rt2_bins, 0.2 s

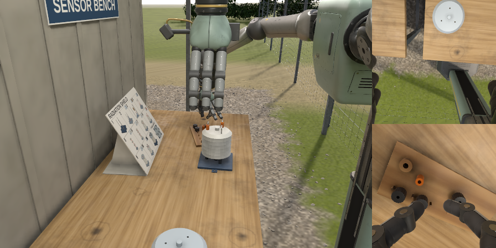R 526 -557 106, -2 4 -100, -75 66 4, 22, tips 0 -21 145, 23 97 134, 0 19 146, -23 102 129. L 448 351 497, 0 0 -100, 0 -100 0, 126, tips 0 76 145, 23 -74 147, 0 -74 147, -23 -74 147. Base. Camera 409 933 660, 14 -92 -38, -99 -15 0

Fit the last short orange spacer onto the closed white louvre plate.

0 133 115 108 127 130 138 211 128 128 128 128 129 127 128 128 128 128 128 128 128 128 128 128 128 128 0 128 128 128 128 128 128 128 128 128 128 128 128 128 128 128
